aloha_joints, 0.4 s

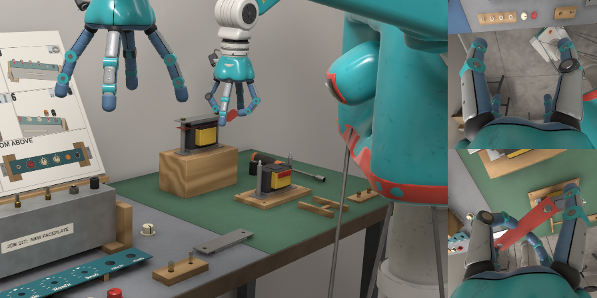R joints 105 98 -123 132 -89 62 61, 311 -398 1047, 1 0 -100, -97 22 -1, 23, tips 0 -18 111, 79 0 120, 0 18 111, -79 0 120. L joints 92 54 -68 103 -77 96 -21, 436 175 1189, 0 0 -100, 0 -100 0, 126, tips 0 73 123, 73 0 123, 0 -73 123, -73 0 123. Torso joints 561. Base. Camera 288 948 1324, 3 -97 -25, -100 -4 3
[1.601, 0.950, -1.185, 1.793, -1.338, 1.680, -0.370, 1.00, 0.000, 0.073, 0.123, 0.073, 0.000, 0.123, 0.000, -0.073, 0.123, -0.073, 0.000, 0.123, 1.828, 1.717, -2.141, 2.306, -1.559, 1.075, 1.057, 0.18, 0.000, -0.018, 0.111, 0.079, 0.000, 0.120, 0.000, 0.018, 0.111, -0.079, 0.000, 0.120, 0.561, 0.000, 0.000, 0.000]

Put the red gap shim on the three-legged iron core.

[1.602, 0.950, -1.185, 1.792, -1.338, 1.680, -0.371, 1.00, 0.000, 0.073, 0.123, 0.073, 0.000, 0.123, 0.000, -0.073, 0.123, -0.073, 0.000, 0.123, 1.720, 2.013, -2.194, 2.485, -1.752, 1.088, 1.326, 0.06, 0.000, -0.014, 0.109, 0.080, 0.000, 0.120, 0.000, 0.012, 0.108, -0.079, 0.000, 0.120, 0.561, 0.000, 0.000, 0.000]
